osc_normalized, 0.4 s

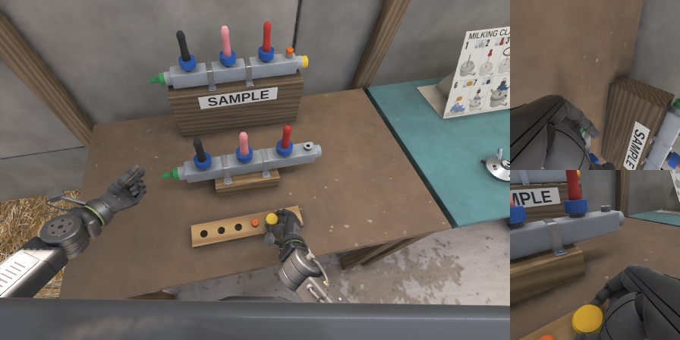R 375 -47 37, 43 55 -72, 79 -61 0, 18, tips 12 16 104, 14 58 105, 5 37 60, -8 34 54, -18 33 48. L 440 300 189, 76 -58 28, -41 -9 91, 20, tips 12 -17 104, 12 -62 105, 6 -37 62, -8 -34 55, -18 -33 50. Base. Head 1 58. Camera 120 3 710, 53 1 -85, 1 -100 0

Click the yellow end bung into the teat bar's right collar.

[0.001, 0.001, 0.116, 0.000, 0.000, 0.000, 0.96, 0.010, 0.036, -0.032, 0.008, -0.033, -0.041, 0.000, 0.000, -0.018, 0.000, 0.000, -0.015, 0.006, 0.007, -0.013, 0.000, 0.000, 0.000, 0.000, 0.000, 0.000, 0.51, 0.000, 0.000, 0.000, 0.000, 0.000, 0.000, 0.000, 0.000, 0.000, 0.000, 0.000, 0.000, 0.000, 0.000, 0.000, 0.000, 0.000, 0.000, 0.000, 0.000]
